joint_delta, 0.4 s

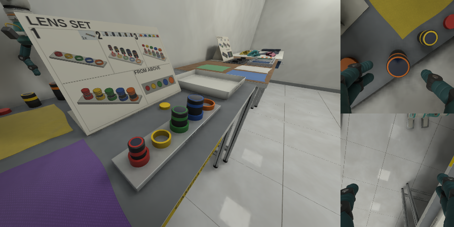R joints 82 82 -38 115 104 -108 -35, 412 -295 255, 1 0 -100, 0 100 0, 126, tips 0 -75 146, 12 74 147, -12 74 147. L joints 79 92 -75 63 -74 80 106, 466 619 116, 0 0 -100, -47 88 0, 79, tips 0 49 145, 12 -48 147, -12 -47 147. Torso joints 449. Base. Head 20 32. Camera 190 31 212, 80 29 -53, 34 -94 0

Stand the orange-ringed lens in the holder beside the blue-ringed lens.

R500500500500500500500500 L494490499486501492492501t500500500i500499500m500500500 E499500
